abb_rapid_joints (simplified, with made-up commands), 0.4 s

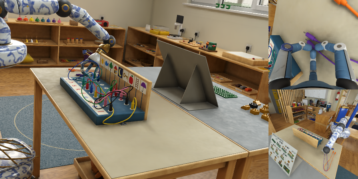R joints 19 79 -8 49 0 89 -13, 480 -210 750, -59 11 -80, 78 -15 -60, 8, tips 0 -13 133, 13 6 132, -8 4 133. Torso joints 526. Base. Camera -654 -1544 1244, 73 61 -30, 66 -74 12
MoveAbsJ [19.5,78.9,-7.8,48.6,-0.1,89.2,-12.6], v10, fine, tool0;
g_MoveTo 7.8;
Set_thumb [0.0,-12.9,132.8];
Set_index [12.5,6.0,132.5];
Set_middle [-7.9,4.0,132.7];
Set_torso [526.1];
Set_base [0.0,0.0,0.0];

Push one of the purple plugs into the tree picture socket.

MoveAbsJ [19.2,75.7,-8.0,50.8,-0.3,90.2,-12.8], v60, fine, tool0;
g_MoveTo 0.0;
Set_thumb [0.0,-7.0,129.2];
Set_index [4.4,3.0,127.8];
Set_middle [-0.8,0.5,127.1];
Set_base [0.1,0.0,0.0];
